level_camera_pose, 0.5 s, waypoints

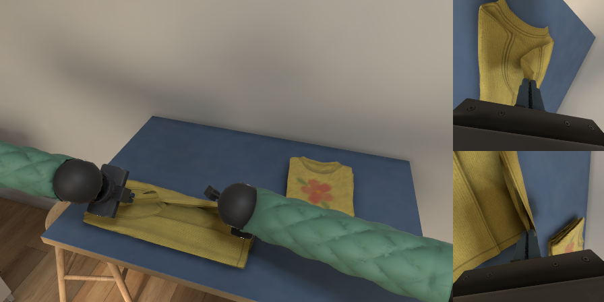R 63 632 553, 18 79 58, 24 -61 76, 3. L -249 607 593, 19 80 58, 24 -61 76, 3. Camera 669, 0 61 79, 100 0 0
R516658388518579558524439576003 L438652398519580558524439576003

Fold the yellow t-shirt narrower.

R516659388519577561523436573000 L437657396519577561524436573006
